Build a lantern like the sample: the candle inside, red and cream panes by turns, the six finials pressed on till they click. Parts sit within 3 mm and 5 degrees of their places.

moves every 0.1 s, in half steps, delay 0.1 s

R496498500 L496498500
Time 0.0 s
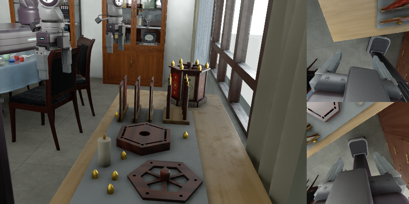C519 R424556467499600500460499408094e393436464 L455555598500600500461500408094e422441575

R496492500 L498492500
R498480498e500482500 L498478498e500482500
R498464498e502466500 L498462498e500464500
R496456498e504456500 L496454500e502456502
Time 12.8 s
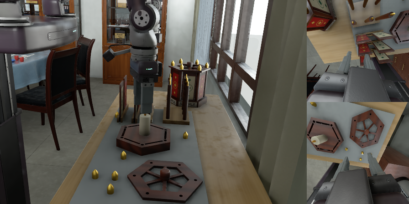C519 R493565425500600501532501405058e466443429 L499559552500600500457500410041e466441546

R497482435 L556518409498518500500
R498490466 L556518413498512500500
R497496488 L551518419498508498500
L541518434
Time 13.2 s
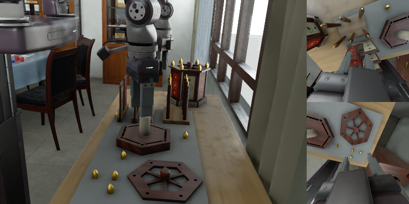C519 R493561411500600501536500407058e463442421 L511563533499600501446500416041e473447534

L529516453
L515510475500500500500
L505504492
L500500500
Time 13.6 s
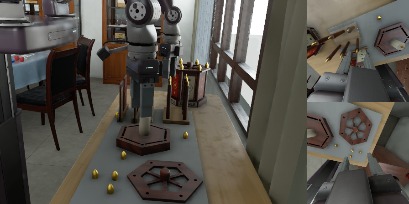C519 R493562411500600500536500407058e463442421 L518566523499600501444500417041e476453527

hold
hold
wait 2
R500498502 L496498502
R500498504
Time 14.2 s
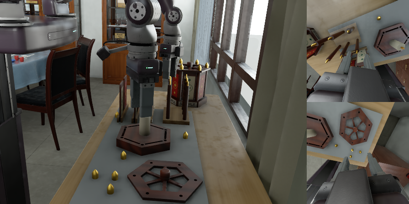C519 R493561411500600500536500407058e463442421 L518566522500600501444500417041e477453527

L496498502
hold
hold
L504502502
L510510503498500498500
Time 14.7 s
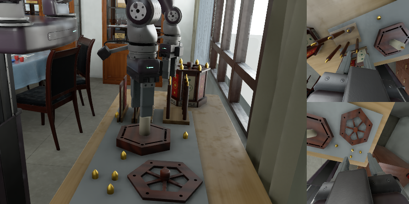C519 R493561412500600500536500407058e463442421 L518566523500600501444500417041e476453527

L508526501
L504540500
L500548500
L498548502
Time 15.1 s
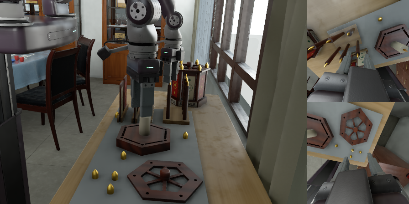C519 R493561412500600500536500407058e463442421 L520571523500600500444500417041e479458527

L496542502
L498534502
L498520500
hold
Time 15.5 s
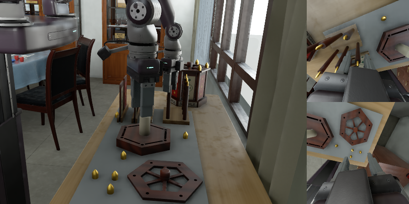C519 R493561412500600500536500407058e463442421 L520580523500600500444500417041e481465527

hold
L498498502500500498467
hold
hold
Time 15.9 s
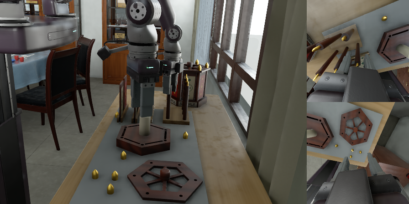C519 R493561412500600500536500407058e463442421 L520582523501600500444500417032e481466527

hold
hold
hold
L498476500
L495458493
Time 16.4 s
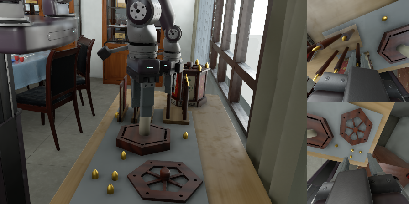C519 R493561412500600500536500407058e463442421 L520582523501600500444500417015e481466527

L487458468500500502500
L480470440
L473476413
L469480396
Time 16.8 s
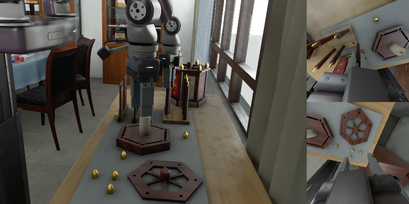C519 R493561412500600500536500407058e463442421 L517574514500600500444500417015e479460523

L469484390
L470486388
L472488388
L472488388
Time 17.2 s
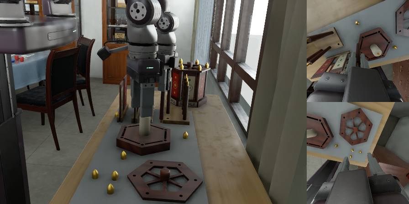C519 R493562411500600500536500407058e463442421 L511571491500600500444501417015e474457509

L466492390
L457494393
L448498400
L445504412
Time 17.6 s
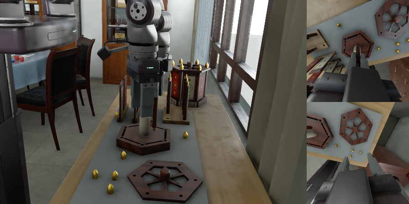C519 R493562411500600500536500407058e463442421 L505570471500600500444501417015e468459496

L453510433
L465514454500500500500
L480512478
L495508493
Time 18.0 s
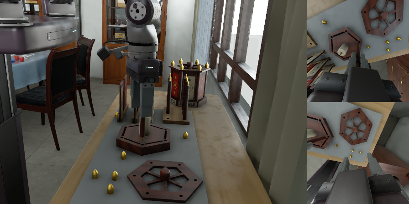C519 R493561411500600500536500407058e463442421 L495572456500600501444501417015e462461487

hold
L498500504
hold
hold
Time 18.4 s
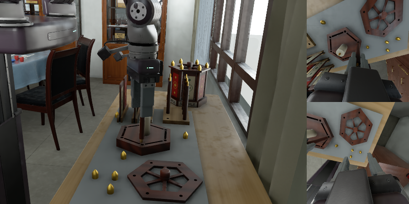C519 R493562411500600500536500407058e463442421 L495573455500600500444500417015e462462486

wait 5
L498498504
hold
hold
hold
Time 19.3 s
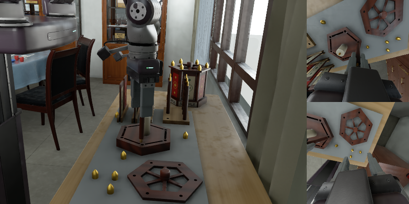C519 R493562411500600500536500407058e463442421 L495573455500600500444501417015e462462486

L500500502498500498500
L502504502
L502506502498500498500
L502508502
L500508502
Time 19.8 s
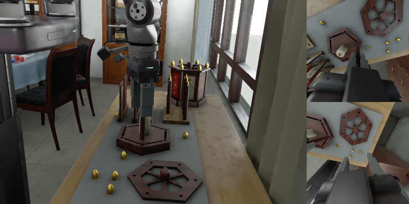C519 R493562411500600500536500407058e463442421 L495574455501600500444500417015e462463486

L498508502
L498508502
L498508502
L500508502
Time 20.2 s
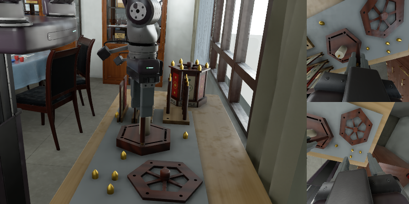C519 R493562411500600500536500407058e463442421 L495576455501600499444500417015e462465486

L500508502
L498506502
L498502502
L498500504500500498521
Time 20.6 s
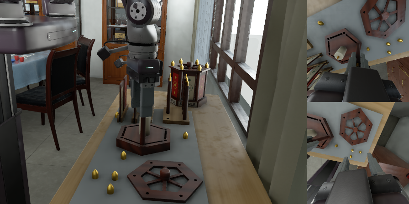C519 R493562411500600500536500407058e463442421 L495578455501600499444500417015e463466485

hold
L498500502500500500500
hold
hold
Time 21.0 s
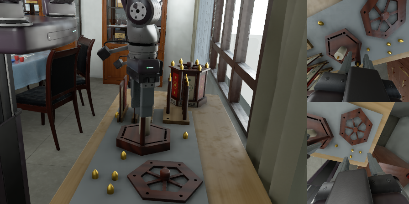C519 R493562411500600500536500407058e463442421 L495578455502600499444501417036e463466485

hold
hold
hold
L498470504
L499440506500500502500
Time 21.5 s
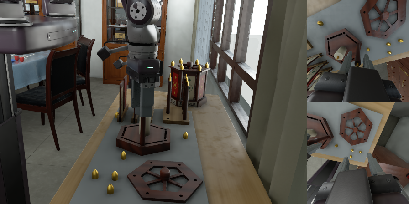C519 R493562411500600500536500407058e463442421 L495579455502600499444500417036e463467485

L506420515500502502500
L515420528500504502504
L533436552500506502500
L546458575502506502500
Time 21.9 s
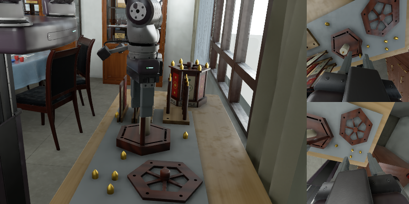C519 R493562411500600500536500407058e463442421 L497565458501600499443500418040e461456489

L554480594502508500500
L556494598500508500500
L557502603500508500500
L557506603502508500500
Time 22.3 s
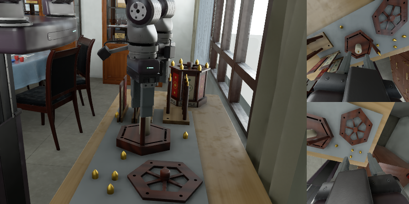C519 R493562411500600500536500407058e463442421 L508559475500600499439499421040e467452500

L558508601502510498500
L558510601500510498500
L558512601500508498500
L560512601500508498500
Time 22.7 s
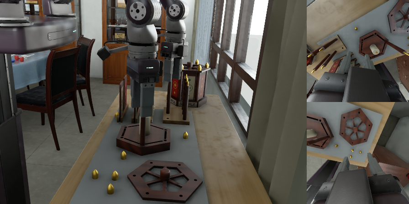C519 R493561411500600500536500407058e463442421 L520561495500600499434499425040e474454512

L558512597
L553514592502504498500
L544514575
L530514556
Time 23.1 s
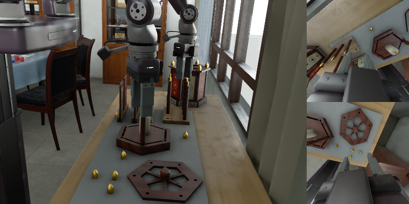C519 R493561412500600500536500407058e463442421 L533564514500600499431499428040e481461523

L517508530
R496498500 L505504511
hold
hold
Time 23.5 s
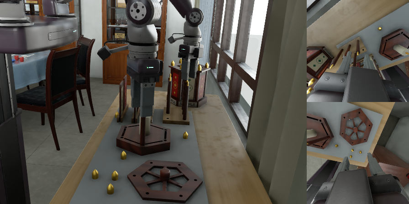C519 R493561412500600500536500407058e463442421 L537566522500600500430500428040e483465527

hold
L498500502
hold
hold
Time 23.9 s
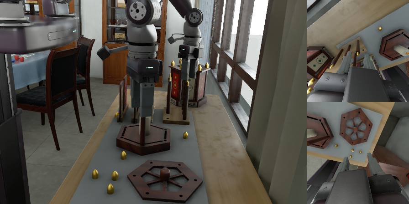C519 R493561411500600500536500407058e463442421 L537567522500600500430500428040e483465527

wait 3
L496516500
L496538500
L496554500
L498556500500498500500
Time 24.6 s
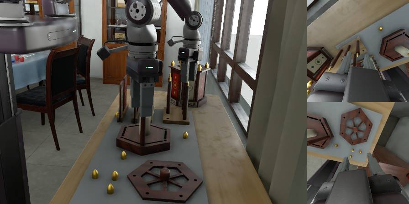C519 R493561411500600500536500407058e463442421 L537570521500600500430500428040e484468527

L498548500
L498536502
L496520502
hold
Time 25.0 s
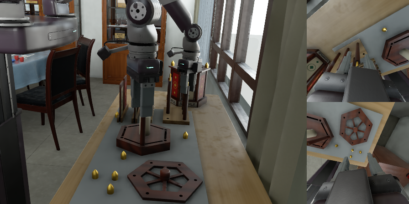C519 R493561411500600500536500407058e463442421 L537581521500600500431500428040e486476527

hold
L498498500500500500467
hold
L498498502
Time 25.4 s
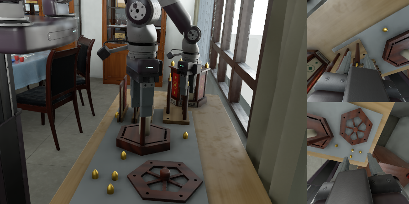C519 R493561411500600500536500407058e463442421 L537582521500600500431500428028e486477527

hold
hold
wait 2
L498478500
L496460498
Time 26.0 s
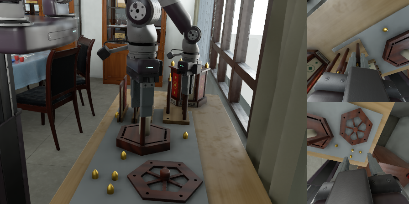C519 R493561411500600500536500407058e463442421 L537582521500600500431500428015e486477527

L490460481
L480470460
L473476435
L467478416
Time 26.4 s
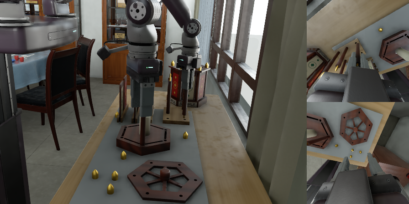C519 R493561412500600500536500407058e463442421 L536576519500600500431500428015e484471524

L462484407
L460488405
L460492405498502500500
L460494405
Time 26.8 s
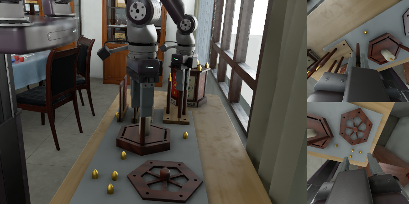C519 R493561411500600500536500407058e463442421 L529572502500600501431501428015e480466513

L460494405
L462494407
L463496412
L466500420
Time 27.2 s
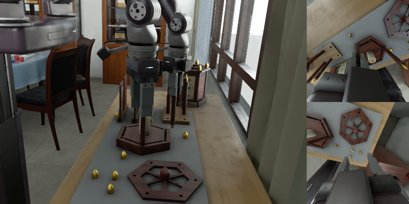C519 R493561411500600500536500407058e463442421 L520571479501600500430501428015e475465502

L473504437
L480506458
L488508479
L497506494
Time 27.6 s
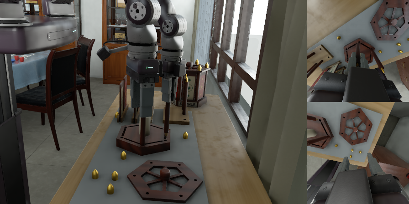C519 R493562411500600500536500407058e463442421 L515572465500600500430500428015e472467494

L498502502
hold
hold
hold
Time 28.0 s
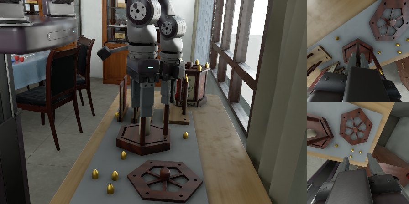C519 R493561411500600500536500407058e463442421 L514573464500600500430500428015e471468493

hold
L500500502
L500504504
L498506504
L498508504500500500500
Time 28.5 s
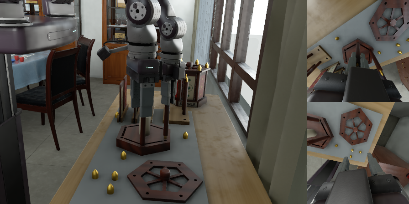C519 R493561411500600500536500407058e463442421 L515574464500600500430500428015e472469493

L498508502
L498508502
L498508502
L498508504
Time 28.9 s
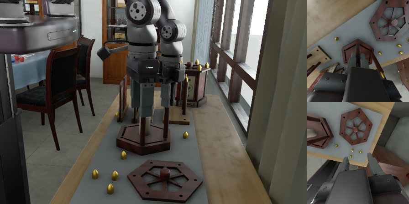C519 R493561411500600500536500407058e463442421 L514576464500600500430500428015e472471493

L498508504
L498508502
L498506502
L498502502
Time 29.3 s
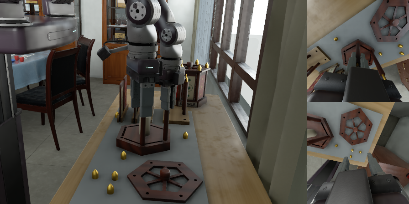C519 R493561411500600500536500407058e463442421 L515578464500600500430500428015e472472493

L498500502500500500521
hold
hold
hold
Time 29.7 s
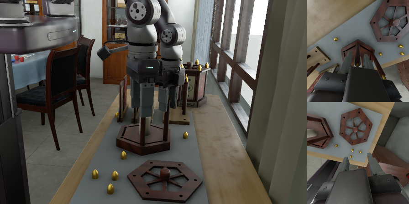C519 R493561411500600500536500407058e463442421 L515578464500600500430500428036e472473493

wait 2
L496472504
L495446508
L492428515500502500500
L491428531500502500504
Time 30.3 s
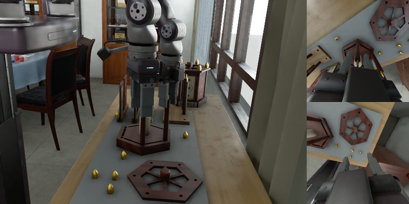C519 R493562411500600500536500407058e463442421 L514575464500600500430500428036e472468493

L494442558500504500500
L499462582500506500500
L505480601502508502500
L510490610502510502500
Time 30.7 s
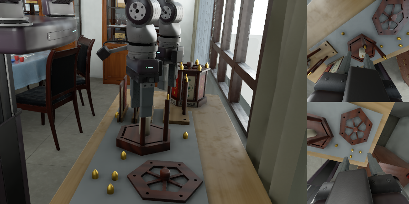C519 R493561411500600500536500407058e463442421 L513562475501600499428500430040e470456500

L512498612502510500500
L512502612500508500500
L510504612500508500500
L510506612500508500500
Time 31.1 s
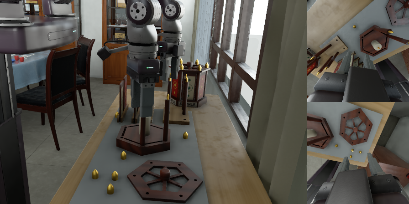C519 R493562411500600500536500407058e463442421 L516561497500600499424500435040e473452513

L508506612502508500500
L508508612502508500500
L509510608502506498500
L507512601502504498500
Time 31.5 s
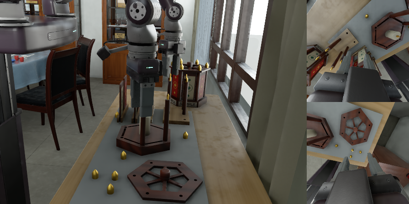C519 R493561411500600500536500407058e463442421 L519563519499600499420499440040e475452526

L503512583
L502512561
L500508534
L499504512
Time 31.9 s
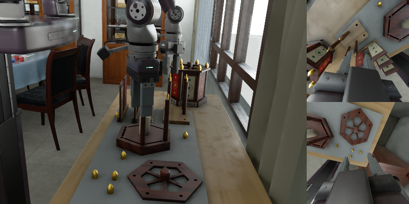C519 R493561412500600500536500407058e463442421 L520566537500600500419500441040e477454536

hold
L498500500
hold
hold
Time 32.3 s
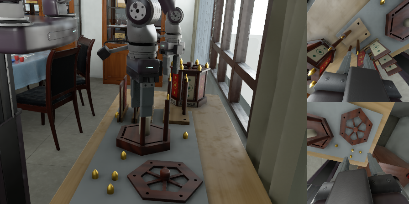C519 R493561411500600500536500407058e463442421 L520566538500600500419500441040e477454537

L500516500
L500538498
L498554498
L498558498
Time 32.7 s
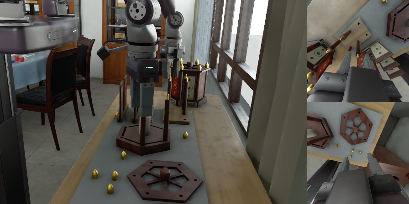C519 R493561412500600500536500407058e463442421 L521572538500600500419500441040e479457537

L498550500500500498500
L496538502
L496520502
hold
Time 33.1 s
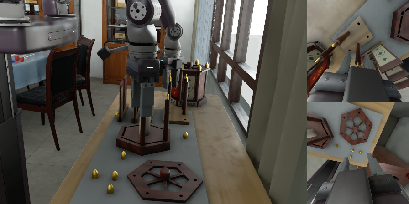C519 R493561412500600500536500407058e463442421 L521582538500600500419500441040e482466537

hold
L498496500500500500467
hold
L500498500
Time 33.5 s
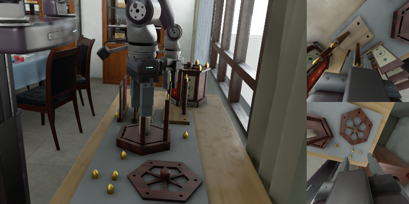C519 R493561411500600500536500407058e463442421 L521582538500600500419500441016e482467537

hold
hold
hold
L496478500
L494458495
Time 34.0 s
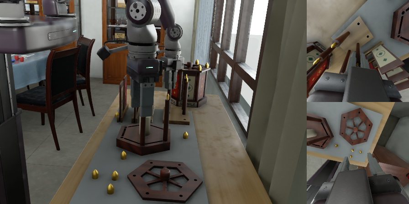C519 R493561412500600500536500407058e463442421 L521582538500600500419500441015e482467537

L481456474
L465468450
L452476426
L445478410
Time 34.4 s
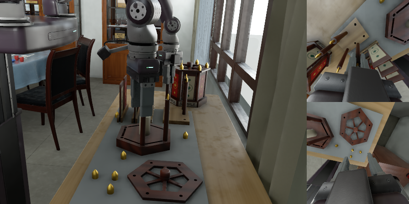C519 R493561412500600500536500407058e463442421 L518575534501600500419501441015e479459533

L440482403
L438488403
L438492403
L438494403
